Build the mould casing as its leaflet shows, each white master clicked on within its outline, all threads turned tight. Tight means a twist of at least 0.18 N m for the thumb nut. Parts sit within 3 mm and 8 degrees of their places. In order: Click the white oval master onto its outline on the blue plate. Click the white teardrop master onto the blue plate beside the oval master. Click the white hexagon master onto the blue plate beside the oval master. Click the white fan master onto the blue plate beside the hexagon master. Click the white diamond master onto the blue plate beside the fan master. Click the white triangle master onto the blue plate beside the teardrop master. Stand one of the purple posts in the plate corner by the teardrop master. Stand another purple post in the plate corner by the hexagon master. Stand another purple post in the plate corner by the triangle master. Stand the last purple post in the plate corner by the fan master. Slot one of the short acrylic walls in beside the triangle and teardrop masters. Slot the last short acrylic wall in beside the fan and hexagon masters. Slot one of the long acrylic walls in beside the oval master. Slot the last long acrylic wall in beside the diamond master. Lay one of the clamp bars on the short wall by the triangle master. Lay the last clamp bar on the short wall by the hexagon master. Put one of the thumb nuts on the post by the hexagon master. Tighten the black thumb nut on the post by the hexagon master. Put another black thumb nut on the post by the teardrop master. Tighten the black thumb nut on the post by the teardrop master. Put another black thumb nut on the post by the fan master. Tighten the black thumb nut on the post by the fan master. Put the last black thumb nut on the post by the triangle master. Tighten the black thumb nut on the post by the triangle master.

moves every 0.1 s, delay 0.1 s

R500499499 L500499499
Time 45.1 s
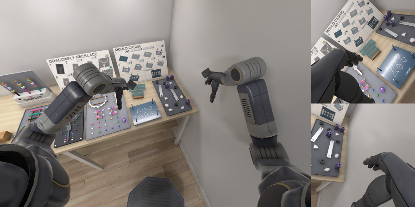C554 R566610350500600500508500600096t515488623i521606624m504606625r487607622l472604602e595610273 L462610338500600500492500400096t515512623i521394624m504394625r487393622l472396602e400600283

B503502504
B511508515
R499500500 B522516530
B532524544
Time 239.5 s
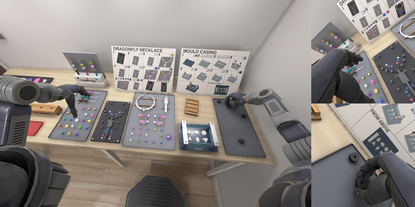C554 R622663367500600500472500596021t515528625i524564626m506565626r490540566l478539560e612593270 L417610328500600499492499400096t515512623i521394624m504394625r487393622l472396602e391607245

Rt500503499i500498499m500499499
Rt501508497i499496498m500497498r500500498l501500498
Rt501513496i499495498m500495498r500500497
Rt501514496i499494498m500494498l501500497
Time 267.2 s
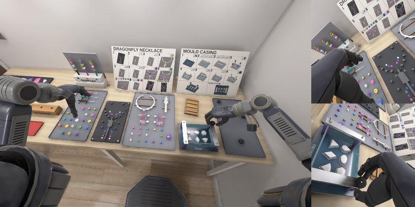C554 R578647326501600500403501526029t515525624i524569626m507568626r490540566l478540559e621594245 L417610328500600500492500400096t515512623i521394624m504394625r487393622l472396602e391607246

R500499500500447500500
R500500499500447500500e486482553
R499500500500447500500
R499499500500446499500e479483546
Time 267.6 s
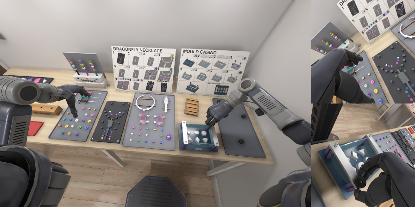C554 R578647326500600500415500448029t515525624i524569626m507568626r490540566l479539559e617587267 L417611328500600499492499400096t515512623i521394624m504394625r487393622l472396602e391607245

R499499499500449499500
R500500499500467500500
R501500499500488500500
hold
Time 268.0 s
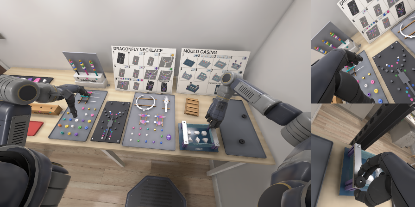C554 R578647326500600500459500409029t515525624i524569626m507568626r490540566l479539559e610582282 L417610328500600499492499400096t515512623i521394624m504394625r487393622l472396602e391607245

Rt500503500i500496500m500496500
R500500499t500505500i500494500m500494500
Rm500494500
Rt500504500i499495500m500499499
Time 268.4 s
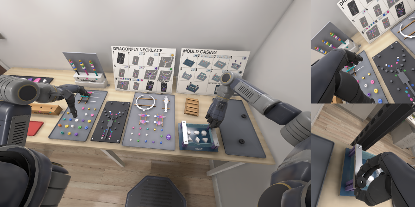C554 R578647326500600500459500409023t515528624i524565626m507566626r490540566l479539559e609581283 L417610328500600500492500400096t515512623i521394624m504394625r487393622l472396602e391607246

Rt500501499i499497499m499497498
Rt501506499i499496499m499495498r500501499l500501499
Rt501510497i499493498m499492498r500500497l500500497
Rt501511497l501500497
R500499500500502500500t501511497i499492498m500492498r500500497l501500497
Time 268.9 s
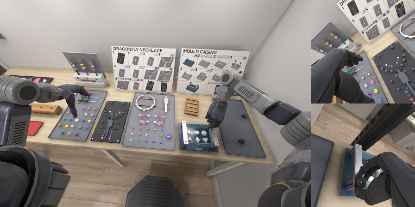C554 R578647326500600500459500409019t515530624i524564626m506564626r490540564l479539557e609581283 L417610328500600499492500400096t515512623i521394624m504394625r487393622l472396602e391607246

R500500500501520500500r500500497l501501498e508501489
R501500499501542500500m500492497r500500497l500500498
R501499499500552500500t500511497m500493497r500500497l500500498
R501500499500554501500e519516456
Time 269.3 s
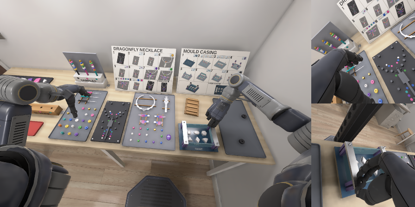C554 R578647326500600500433501426018t515531624i525564626m506564626r491540561l479540555e613583277 L417610328500600499492499400096t515512623i521394624m504394625r487393622l472396602e391607245

R501500499500554501500r500501497l500501498
R500499499500554500500
R500499499501554500500e509515446
R500499499501554500500t502509498m500494498r499501499l500501499
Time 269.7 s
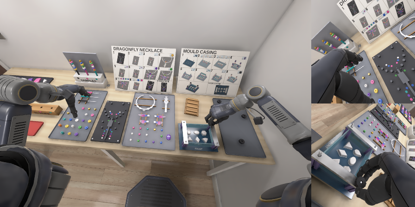C554 R578647326501600500400501508018t514530624i525563626m506563626r491541558l479540552e620591256 L417610328500600499492499400096t515512623i521394624m504394625r487393622l472396602e391607246

R500499499500553501500t501507498i498495498m500495498l500501499
R499500498500551501500t502510497i498494498m500494498r499501499e492518459
R499500498500549500500t502511497i498493498r500501499l500501499e487522467
R499499499500547500500t502512497
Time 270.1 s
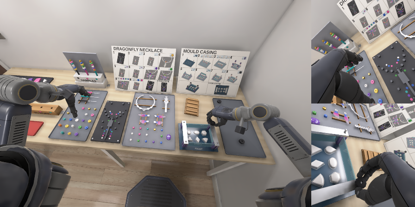C554 R578647325500600500435500576019t514530624i524563625m506563626r490542557l478541551e620597235 L417610328500600499492499400096t515512623i521394624m504394625r487393622l472396602e391607246

R499499499500547500500r500502499e479528487
R499499499500548500500
R499499499500549500500
R499499500500551500500
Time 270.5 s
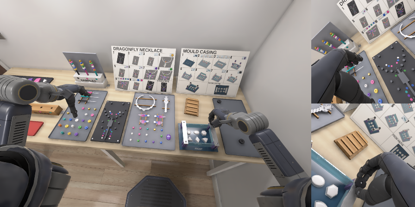C554 R577647326500600500502500600019t514530624i524563626m506563626r490543556l478542551e610610228 L417610328500600499492499400096t515512623i521394624m504394625r487393622l472396602e391607246

R499499500499553499500
R499500500499554499500e465524542
R499500499499546500500t502508498i500497499m500496499
R499500498499525499500t501502500i500499500m500499500
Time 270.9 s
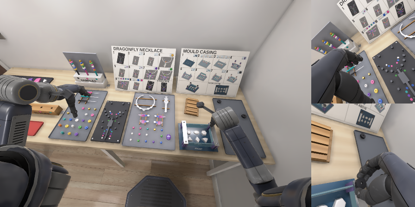C554 R577647326499600501572500569019t513529624i524562625m506563626r490543556l478542551e594624240 L417610328500600499492500400096t515512623i521394624m504394625r487393622l472396602e391607246

R499500498499507499500t501499500i500502500m500501500
Rt501497500i500503500m500502499
Rt501496500i500504500m500504499
Ri500504500
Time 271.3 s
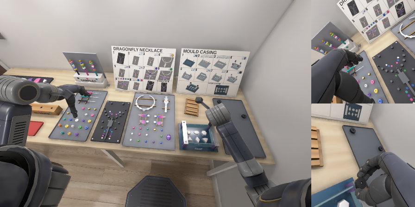C554 R577647326500600501581499559023t513527624i524565626m507566626r490543556l478542551e590625245 L417610328500600499492500400096t515512623i521394624m504394625r487393622l472396602e391607246

Rt500498500m500503500
R500500499t501500500i500502500r500499502l500499501
R500500499500499500500r500498506l501498505
R501500499500482500500t502500500r500498504l500498504e509496484
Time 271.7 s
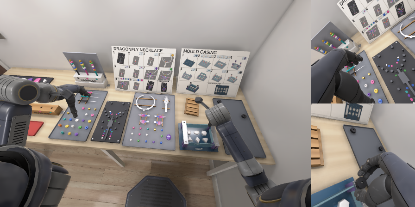C554 R577647326500600500581500559029t513525624i524568626m507569626r490543557l478541551e591625245 L417610328500600499492499400096t515512623i521394624m504394625r487393622l472396602e391607246

R501500499500460500500r500497504l501498504e522489467
R501499498500449500500m500499500r500498504l500499504
R501499497500447500500
R501499497500447501500e541462476
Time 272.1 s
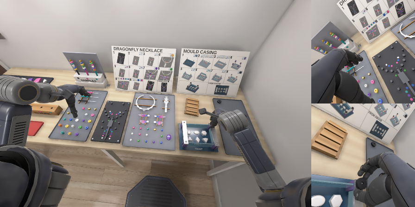C554 R577647326501600499534500594029t515525624i524568626m507569626r490539563l478539557e599621235 L417610328500600499492500400096t515512623i521394624m504394625r487393622l472396602e391607246

R501500498500448501500r500500502l501500502
R502500499501450501500
R502499500501452501500r500501501
R502498500501453501500r500501501
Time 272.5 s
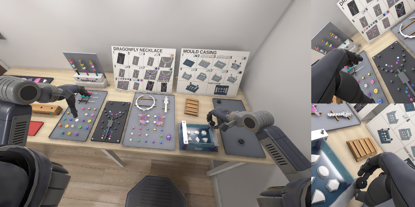C554 R577648325501600499458501591029t515525624i524568626m507568626r490539565l479539560e615604230 L417611328500600499492499400096t515512623i521394624m504394625r487393622l472396602e391607246

R501498501501453501500
R501499501500451501500
R500499500500449501500
R500499500501447500500
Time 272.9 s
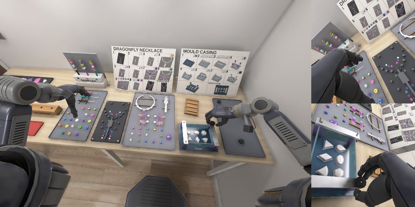C554 R578647326500600499408501539029t515525624i524568626m507568626r490540566l479539560e621595242 L417610328500600500492500400096t515512623i521394624m504394625r487393622l472396602e391607246

R500499500501447500500e494484554
R500499500500447500500
R499500500500447500500e485482553
R499500500500447499500
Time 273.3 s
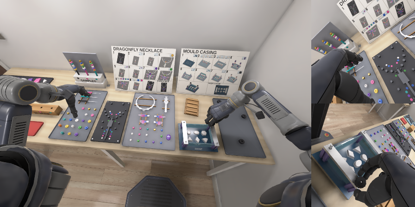C554 R578647326500600500408500460029t515525624i524568626m507568626r490540566l479539560e618589263 L417611328500600499492499400096t515512623i521394624m504394625r487393622l472396602e391607245

R500500500500446499500e478483545
R500500500500453500500
R500500499500474500500
hold
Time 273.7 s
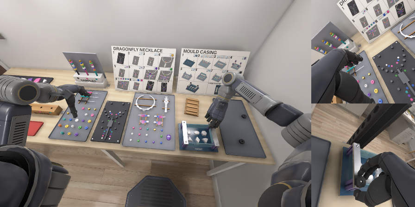C554 R578647326499600500457500410029t515525624i524568626m507568626r490540566l479539560e610582281 L417610328500600499492499400096t515512623i521394624m504394625r487393622l472396602e391607245

hold
Rt500502500i500497500m500498500
Rt500505500i500494500m500494500
Ri500494500
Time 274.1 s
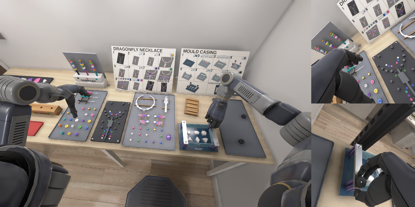C554 R578647326500600500459500409027t515526624i524567626m507567626r490540566l479539560e609582282 L417610328500600500492500400096t515512623i521394624m504394625r487393622l472396602e391607245

Rt500505500i500499500m500497500
Rt500504500m500500499
Rt501507498i499493498m499494498l500500499
Rt502519493i498486496m499487495r500500497l500500498
R500500499t502523491i497484495m499485494l501500497
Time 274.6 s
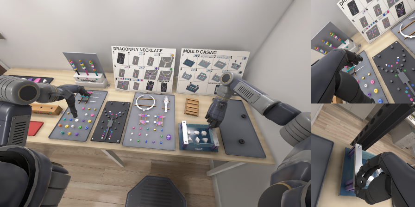C554 R578647326500600500459500409020t515530625i524565626m506565626r490540566l479539560e609582283 L417610328500600499492499400096t515512623i521394624m504394625r487393622l472396602e391607245

Rt503525490i497484494m499485493r500500497
R500500500501514500500t503528489i497483494m499484493r500500497l501500497
R501500499501533500500t503529488i497482494m500484493r500500497e513507480
R501499499500545500500t503531486i497481493m500483492r500500497l500500498
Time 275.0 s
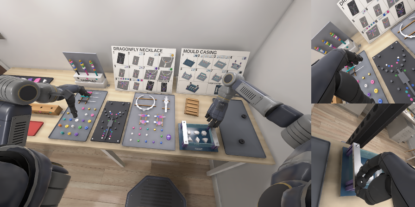C554 R578647326500600500452500413017t515532624i524563625m505563625r490540563l479539556e610583281 L417610328500600499492499400096t515512623i521394624m504394625r487393622l472396602e391607245

R501500499500548500500r500500497l500500498
R501500499500548500500l500500498e516514459
R500499499500548500500t504531486r500501497l500501498
R500499499501548501500e511515453
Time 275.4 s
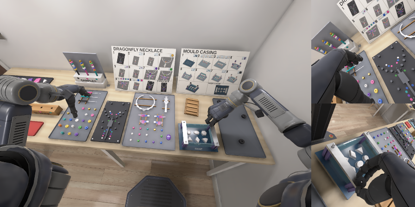C554 R578647326501600500407501464016t514532624i525563626m505563625r490540559l479539554e617588266 L417610328500600499492499400096t515512623i521394624m504394625r487393622l472396602e391607246

R500499499501547501500l500501499
R500499498500547500500t503523491i496486495m501488495r499501499l500501499
R499499499500547500500t503521492l500501499e500509457
R499499499500547500500t504522492r500501499
